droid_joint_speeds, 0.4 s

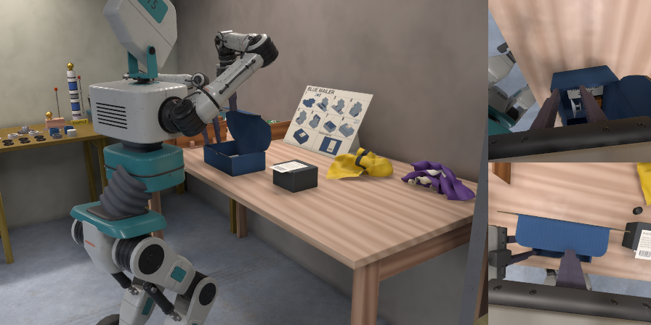R joints 130 22 -100 93 -58 94 -95, 421 -75 245, 9 -3 -100, -29 -96 0, 0. L joints 99 36 -93 99 -68 76 -45, 433 60 90, -10 -33 -94, 96 -29 0, 44. Torso joints 239. Base. Camera -830 -1249 536, 71 64 -29, 66 -75 -2

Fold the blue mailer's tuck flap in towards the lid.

[0.11, 0.14, 0.05, -0.08, 0.14, 0.17, 0.19, 0.84, 0.05, 0.02, 0.03, -0.02, 0.05, 0.08, 0.00, 0.84, 0.000, 0.000, 0.000, 0.000]
